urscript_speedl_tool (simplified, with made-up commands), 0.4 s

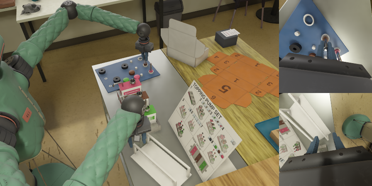R -62 881 659, 0 100 0, -95 0 -32, 46. L -24 1014 1439, 0 100 -1, 88 0 -48, 12. Camera 1082, -4 68 74, 100 6 0

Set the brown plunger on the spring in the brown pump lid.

right: speedl(in_tool([-0.001, 0.000, -0.001, 0.00, 0.00, 0.00]), a=5)
right: rq_move(149)
left: speedl(in_tool([-0.101, 0.044, -0.163, 0.00, 0.00, 0.00]), a=5)
left: rq_move(237)
